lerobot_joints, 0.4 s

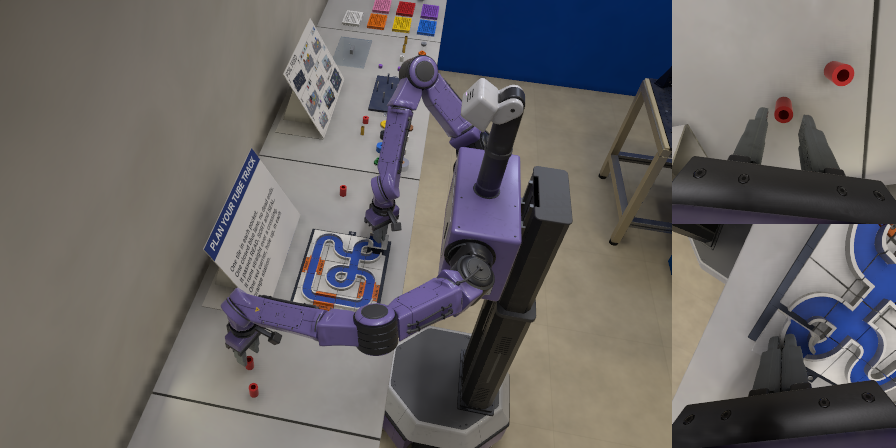R joints 138 17 45 134 -52 -50 145, 314 -70 67, 0 0 -100, 71 71 0, 6. L joints 108 52 55 71 -46 -88 17, 586 415 64, 0 0 -100, 37 93 0, 38. Torso joints 698. Base. Camera 237 1170 1425, 12 -68 -73, -98 -20 3
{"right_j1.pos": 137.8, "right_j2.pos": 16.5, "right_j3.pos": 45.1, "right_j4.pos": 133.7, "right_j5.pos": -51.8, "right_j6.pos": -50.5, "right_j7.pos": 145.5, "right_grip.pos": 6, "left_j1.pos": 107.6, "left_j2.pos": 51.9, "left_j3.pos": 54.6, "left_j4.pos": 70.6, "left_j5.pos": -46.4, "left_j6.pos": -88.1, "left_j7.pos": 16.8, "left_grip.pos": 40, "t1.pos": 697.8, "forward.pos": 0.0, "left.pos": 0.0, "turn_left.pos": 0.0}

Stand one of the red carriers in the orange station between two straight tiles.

{"right_j1.pos": 136.4, "right_j2.pos": 14.7, "right_j3.pos": 43.8, "right_j4.pos": 133.2, "right_j5.pos": -54.6, "right_j6.pos": -48.0, "right_j7.pos": 146.3, "right_grip.pos": 0, "left_j1.pos": 105.2, "left_j2.pos": 51.2, "left_j3.pos": 54.2, "left_j4.pos": 69.8, "left_j5.pos": -47.5, "left_j6.pos": -85.0, "left_j7.pos": 14.9, "left_grip.pos": 40, "t1.pos": 697.7, "forward.pos": 0.0, "left.pos": 0.0, "turn_left.pos": 0.0}
